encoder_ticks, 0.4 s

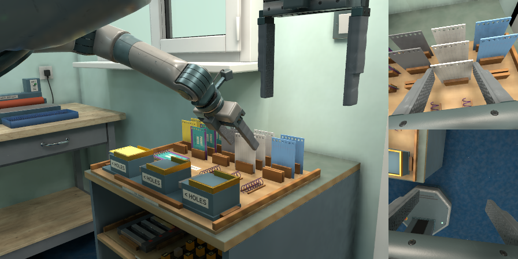R joints 121 46 -107 114 -69 87 -115, 529 -234 289, 0 0 -100, 0 -100 0, 128. L joints 94 23 -113 98 41 -63 95, 782 90 101, 70 0 -71, 0 -100 0, 74. Torso joints 705. Base. Camera 42 -500 360, 67 71 -23, 72 -69 -3
3421,2568,833,3345,1267,3037,735,128,3114,2313,759,3158,2515,1331,3132,74,705,0,0,2048

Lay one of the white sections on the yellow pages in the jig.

3422,2567,833,3345,1269,3038,735,128,3186,2350,795,3206,2664,1303,3135,72,704,0,0,2048
